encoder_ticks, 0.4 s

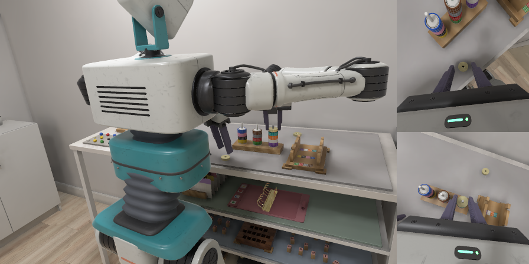R joints 89 59 -92 124 -118 69 -124, 500 -196 113, 51 13 -85, 26 -97 0, 34. L joints 104 7 -109 115 -101 65 -99, 355 -50 58, 23 -13 -97, -50 -86 0, 53. Torso joints 363. Base. Camera -515 -503 476, 79 52 -33, 52 -85 -9
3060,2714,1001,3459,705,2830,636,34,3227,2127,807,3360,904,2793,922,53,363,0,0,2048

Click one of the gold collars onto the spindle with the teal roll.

3098,2709,978,3453,742,2834,632,0,3238,2128,813,3362,918,2795,918,53,356,0,0,2048
